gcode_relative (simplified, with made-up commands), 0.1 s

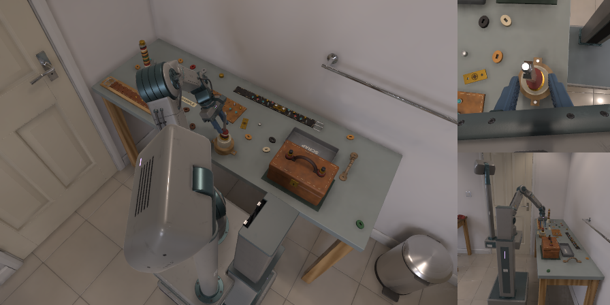R 266 -376 145, -50 -9 -86, -18 98 0, 42. Base. Camera -203 275 1118, 31 -47 -82, -81 -59 3

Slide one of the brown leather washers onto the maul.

G91 G1 X17.4 Y-0.3 Z5.0 A-0.1 B0.6 C1.3 S42.5
